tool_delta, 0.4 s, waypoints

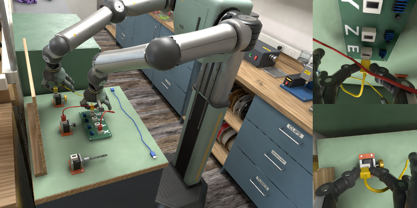R -378 662 991, -15 92 36, 91 -2 42, 12, tips 0 -16 144, 23 82 144, 0 14 146, -23 77 145. L -193 696 928, -16 91 38, -90 2 -44, 12, tips 0 17 144, 23 -77 145, 0 -13 146, -23 -77 146. Base. Camera 755, 9 56 82, 99 -15 0

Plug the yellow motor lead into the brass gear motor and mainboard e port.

R500500500500500500488t500512495i500500500m500481492r500501500 L499499507500500500488t500489495i500501501m500517493r500500500 B500500500
